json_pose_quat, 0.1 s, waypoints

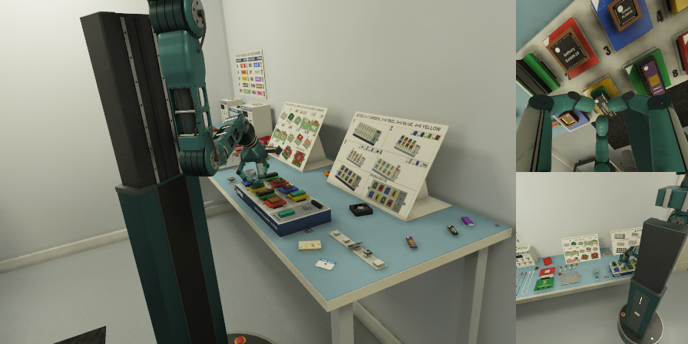R 12 315 76, -3 1 -100, -9 -100 -1, 22, tips 0 -21 135, 16 9 136, -17 10 136. Base. Camera 710 -610 509, -56 76 -32, 82 56 -11
{"arm": {"position": [0.012, 0.315, 0.076], "rotation": [0.007, -0.999, 0.044, 0.015], "gripper": 0.022, "thumb": [0.000, -0.021, 0.135], "index": [0.016, 0.009, 0.136], "middle": [-0.017, 0.010, 0.136]}, "base": [0.000, 0.000, 0.000]}

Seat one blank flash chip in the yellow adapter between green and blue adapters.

{"arm": {"gripper": 0.019, "thumb": [0.000, -0.021, 0.136], "index": [0.013, 0.008, 0.134], "middle": [-0.015, 0.009, 0.134]}}
